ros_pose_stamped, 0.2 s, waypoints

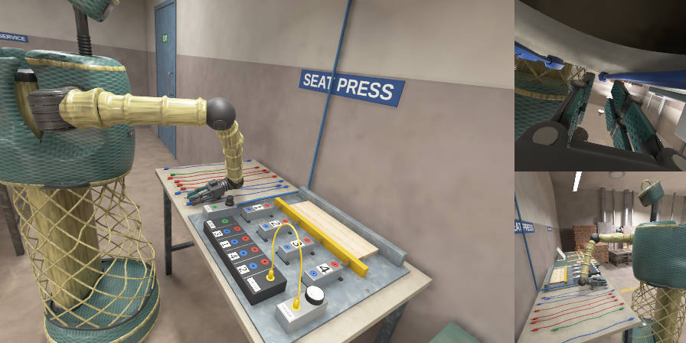R 468 11 35, -83 -50 -26, 52 -86 0, 28. Base. Camera 688 -1067 649, 6 92 -38, 99 -1 12
pose: {position: {x: 0.4683, y: 0.0114, z: 0.0350}, orientation: {x: 0.765, y: 0.212, z: -0.585, w: 0.165}}
gripper: {position: 0.0280}
base: {forward: 0.0000, left: 0.0000, turn_left: 0.000}

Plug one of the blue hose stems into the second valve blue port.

pose: {position: {x: 0.4619, y: 0.0089, z: 0.0279}, orientation: {x: 0.765, y: 0.212, z: -0.585, w: 0.165}}
